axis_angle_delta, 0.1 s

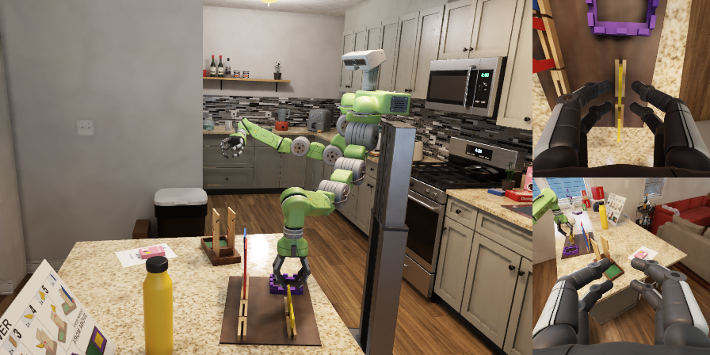R 658 -42 1276, 21 90 -38, 97 -22 -1, 27, tips 18 -22 147, 18 21 146, -18 21 147, -18 -21 147. L 353 708 1019, 0 0 -100, -100 -8 0, 27, tips 19 22 147, 18 -21 147, -18 -21 147, -18 22 147. Base. Camera 389 1831 1620, 4 -97 -24, -100 -6 4

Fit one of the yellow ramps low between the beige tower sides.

right position: 0.0 0.0 0.0; gripper: 2.8; index: 0.0 0.0 0.0; middle: 0.0 0.1 0.0; ring: 0.0 0.0 0.0
left position: 0.1 -0.1 -1.6; rotation: -0.03 -0.66 -0.75 0.7; gripper: 2.1; thumb: 0.0 -0.4 0.0; index: 0.0 0.4 -0.1; middle: 0.0 0.4 -0.1; ring: 0.0 -0.4 -0.1
base: 0.0 0.0 0.0
